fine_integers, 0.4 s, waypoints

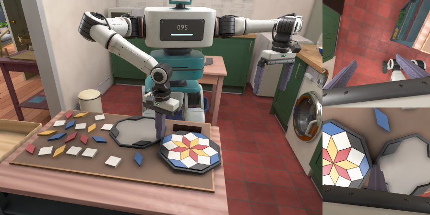R 465 -128 32, -2 -2 -100, -63 -78 2, 0. L 350 360 167, 0 0 -100, 20 -98 0, 128. Base. Camera 1180 -199 545, -88 9 -48, 10 100 1
46546,-12799,3213,29441,-10383,-156,0,34961,35970,16664,31222,3133,20,12800,0,0,0

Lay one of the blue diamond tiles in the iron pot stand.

46869,-12476,5085,29635,-10392,-42,22,35017,35979,16638,31216,3131,9,12800,-12,9,-1
